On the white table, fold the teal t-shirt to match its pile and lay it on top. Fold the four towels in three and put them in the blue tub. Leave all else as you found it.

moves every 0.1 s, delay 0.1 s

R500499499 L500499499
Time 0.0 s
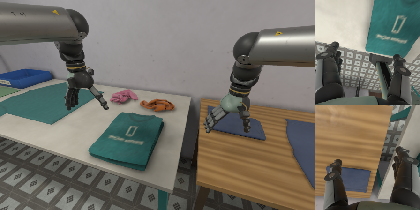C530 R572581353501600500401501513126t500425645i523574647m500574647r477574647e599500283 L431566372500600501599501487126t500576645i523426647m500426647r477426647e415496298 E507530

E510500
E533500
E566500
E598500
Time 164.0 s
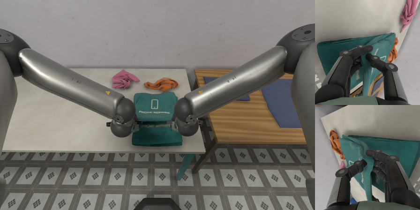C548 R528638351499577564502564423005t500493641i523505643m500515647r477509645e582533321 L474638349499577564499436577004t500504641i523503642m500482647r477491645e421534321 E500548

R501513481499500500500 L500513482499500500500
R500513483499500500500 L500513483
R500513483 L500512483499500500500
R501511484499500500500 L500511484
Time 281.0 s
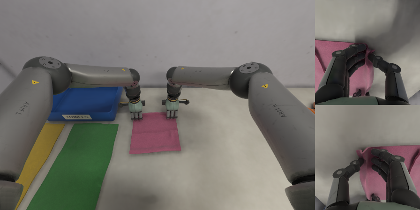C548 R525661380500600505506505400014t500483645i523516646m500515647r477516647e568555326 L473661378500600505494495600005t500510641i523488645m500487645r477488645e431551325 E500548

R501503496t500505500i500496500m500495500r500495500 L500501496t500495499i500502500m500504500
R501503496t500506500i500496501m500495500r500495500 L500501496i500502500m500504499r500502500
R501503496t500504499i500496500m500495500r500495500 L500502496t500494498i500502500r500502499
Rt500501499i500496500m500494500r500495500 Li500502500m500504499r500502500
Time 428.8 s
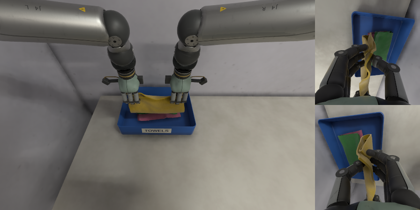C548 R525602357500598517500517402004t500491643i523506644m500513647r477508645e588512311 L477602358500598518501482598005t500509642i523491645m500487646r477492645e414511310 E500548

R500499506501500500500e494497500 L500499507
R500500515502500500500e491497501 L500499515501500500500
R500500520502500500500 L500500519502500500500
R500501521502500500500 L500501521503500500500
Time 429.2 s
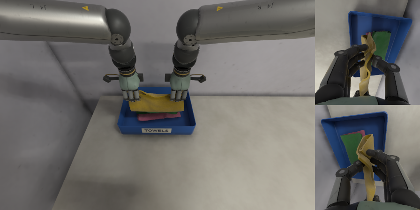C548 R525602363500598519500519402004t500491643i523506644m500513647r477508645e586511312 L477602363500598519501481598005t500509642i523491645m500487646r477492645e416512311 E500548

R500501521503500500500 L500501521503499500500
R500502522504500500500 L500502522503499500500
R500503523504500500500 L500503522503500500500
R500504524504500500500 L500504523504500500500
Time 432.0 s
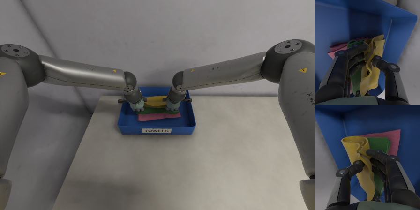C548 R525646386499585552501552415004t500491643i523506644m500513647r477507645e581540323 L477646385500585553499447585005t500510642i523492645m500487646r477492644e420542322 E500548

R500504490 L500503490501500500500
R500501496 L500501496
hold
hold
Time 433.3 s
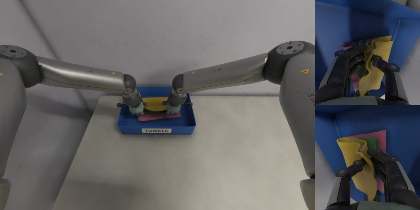C548 R524647381499588547500547412008t500488644i523510646m500513647r477511646e581540323 L477647380500588547500453588005t500510643i523491645m500487646r477492645e419542322 E500548

R501499496496500499500t500495501i500503500m500501499r500502500 L500498496497500500500t500507502i500494501m500499500r500494501
R501499496496500499500t500495500i500505500m500504500r500505500 L500498496497500500500t500510502i500493501m500495501r500493501
R499498496497500500500t500499500i500501500m500501500r500500499 L500499496497500500500t500504500i500498500m500499500r500498500
R499498497497500500500t500497500i500504500m500504500r500504500 L500499497497500500500t500505500i500496500m500496500r500496500
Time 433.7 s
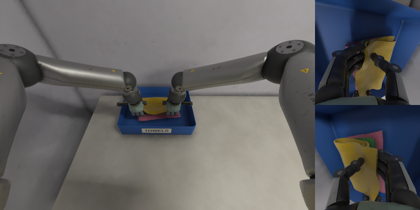C548 R525647379500591542500542409016t500482645i523516647m500516647r477516647e581540323 L477647379500591542500458591016t500518645i523484647m500484647r477484646e419541322 E500548

R500499497496500500500t500499500i500501500m500501500r500501500 L500498497496500500500t500501500i500499500m500499500r500499500
R500499497496500500500t500496500i500505500m500505500r500505501 L500498497496500500500t500504500i500496500m500495500r500495500
R500498496497500500500t500499500i500501500m500501500r500501500 L500498496496500500500t500502500i500498500m500498500r500498500
R500496494495500500500t500496500i500504500m500504500r500504500 L501497494495500500500t500505500i500495500m500495500r500495500
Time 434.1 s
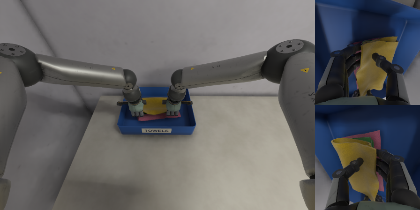C548 R524647378500593537500537407021t500480645i523519647m500519647r477519647e580540323 L477647378500593537500463593023t500521645i523481647m500481647r477481646e420541322 E500548

R500494493494500500500t500499500i500501500m500501500r500501500 L501494493494500500500t500502500i500498500m500499500r500499500
R500494493493500500500t500496500i500504500m500504500r500504500 L500494493494500500500t500504500i500496500m500496500r500496500
R500494493493500500500t500499500i500501500m500501500r500501500 L500494493493500500500t500502500i500499500m500499500r500498500
R500494493493500500500t500496500i500504500m500504500r500504500 L500495493493500500500t500505500i500495500m500495500r500495500
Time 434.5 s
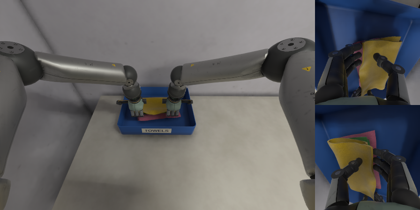C548 R524645376500596528500528404026t500477645i523521647m500521647r477521647e580538323 L477645375500596528500472596029t500524645i523477647m500477647r477477646e420540322 E500548

R500495493493500500500t500499500i500501500m500501500r500501500 L500495493493500500500t500501500i500499500m500499500r500499500
R501495493493500500500t500496500i500504500m500504500r500504500 L500495493493500500500t500504500i500495500m500495500r500496500
R501495493494500500500t500493500i500506500m500506500r500506500 L500494493494500500500t500507500i500494500m500493500r500494500
R500496496t500490500i500509500m500509500r500510500 L500496495496500500500t500510500i500490500m500490500r500490500
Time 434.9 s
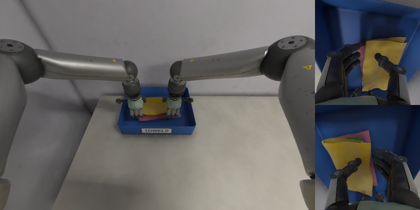C548 R525643373500598518500518402031t500475645i523524647m500524647r477524647e579537323 L477643372500598518500482598036t500527645i523474647m500474647r477474646e421539322 E500548

R500498498499500500500t500489500i500511500m500511500r500511500 Lt500509500i500491500m500491500r500491500
hold
Lm500497500
hold
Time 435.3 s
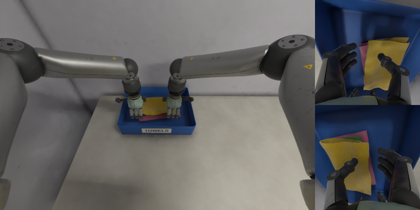C548 R524643372500599516500516401052t500465645i523534647m500534647r477535647e579537323 L477643372500599516500484599054t500536645i523465647m500465647r477465646e422539322 E500548

R501495498499500500500 L500496499
R502487497498500500500 L500490498499500500500
R505479497498500500500 L501483497498500500500i500501500
R510475495498500500500e506484495 L501479496497500500500e504487499
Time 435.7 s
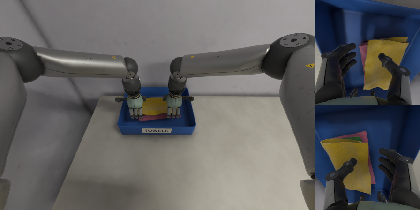C548 R525639372500599514500514401054t500463645i523536647m500536647r477536647e580535322 L477640371500599515500485599055t500537645i523464647m500464647r477464646e422536321 E500548

R516474493498500500500 L502477495497500500500
R520474491497500500500 L503475494498500500500
R524475490497501500500i500499500m500499500r500499500 L503475491497500500500m500501500r500501500
R528476488497501500500 L503474490497501500500
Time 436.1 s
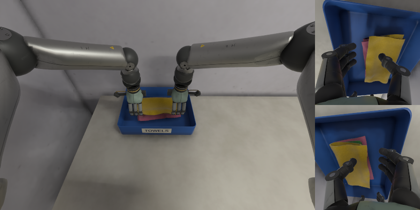C548 R532628369500599511500511401054t500463645i523536647m500536647r477536647e588527318 L477630369500599511500489599055t500537645i523465647m500464647r477464646e421530320 E500548

R529478487497500500500 L504474487497501500500
R530479485497500500500 L505475484497500500500
R530482483497500499500t500501500 L504478482t500499500e502486496
R529484482497500499500 L504481480498500500500e503481494
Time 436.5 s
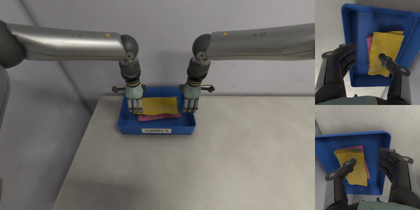C548 R545619363499600507499507400054t500463645i523535647m500535647r477535647e599522311 L479620364500600507500493600055t500537645i523465647m500465647r477465646e421524318 E500548

R527486481497500500500 L503484479497501500500e503482494
R523489480498501500500 L502488478497501500500e502489496
R518492479497501500500i500499500m500499500r500499500 L502493480497500500500t500499500i500501500m500501500r500501500
R511495479497500500500 L501496482497500500500
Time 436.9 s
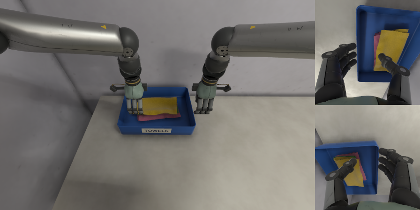C548 R556614355500600503499503400053t500464645i523535647m500535647r477535647e609520304 L480614355500600503501497600054t500536645i523465647m500465647r477465646e420518315 E500548

R505497484498500499500 L499498487498500500500
R501498491 L499499493
R499499497499500500500 L499499497499500500500
R499499499
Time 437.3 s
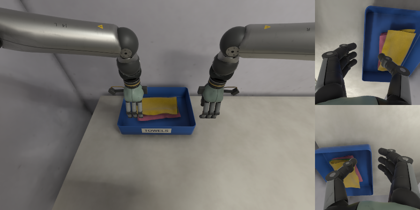C548 R558613349500600501499501400053t500464645i523534647m500534647r477534647e611520303 L481613351500600501501499600053t500536645i523465647m500465647r477466647e419518315 E500548

hold
hold
B500497500
B500493500
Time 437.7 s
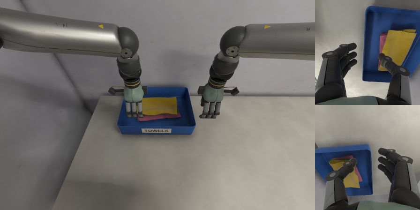C548 R558613349500600500499500400053t500464645i523534647m500534647r477534647e612520303 L481613350500600500501500600053t500536645i523465647m500466647r477466647e419518315 E500548

B500490500
R502500499 B500487500
B499483500
B499480500
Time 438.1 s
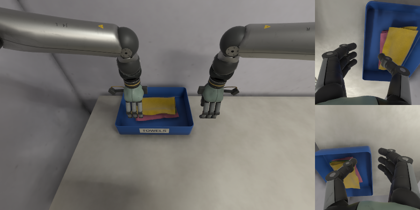C548 R558613349500600500499500400053t500464645i523534647m500534647r477534647e613520302 L481613350500600500501500600053t500536645i523465647m500466647r477466647e420518315 E500548

B499476500
B500473499
B500470499
B499467500
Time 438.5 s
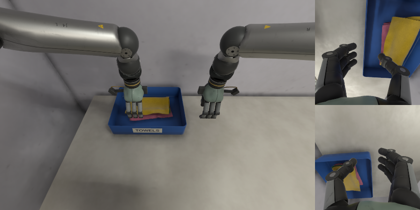C548 R558613350500600500499500400053t500464645i523534647m500534647r477534647e613520303 L481613350500600500501500600053t500536645i523465647m500466647r477466647e421518315 E500548

B499463500
B499460500
B499457500
B499454499
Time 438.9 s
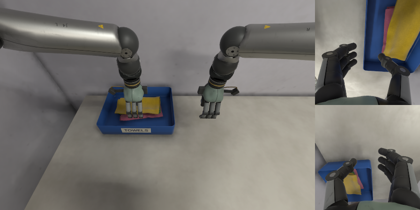C548 R558613349500600500499500400053t500464645i523534647m500534647r477534647e614520303 L481613350500600500501500600053t500536645i523465647m500466647r477466647e422518315 E500548

B499452499
B499449500
B499447500
L500499499 B499445499
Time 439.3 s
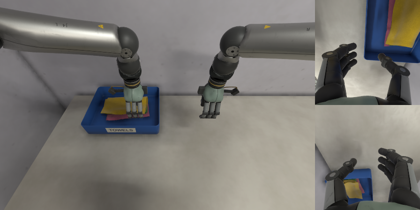C548 R558613349500600500499500400053t500464645i523534647m500534647r477534647e614520302 L481613350500600500501500600053t500536645i523465647m500466647r477466647e422518315 E500548

B498442499
B498439500
B499438500
B499437499
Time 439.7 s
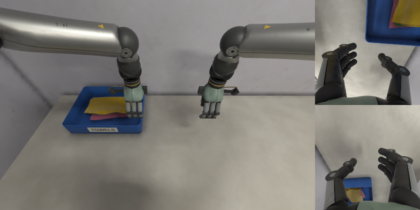C548 R558613349500600500499500400053t500464645i523534647m500534647r477534647e615520303 L481613351500600500501500600053t500536645i523465647m500466647r477466647e422518315 E500548

B498434499
B498432500
B499431500
B499430499
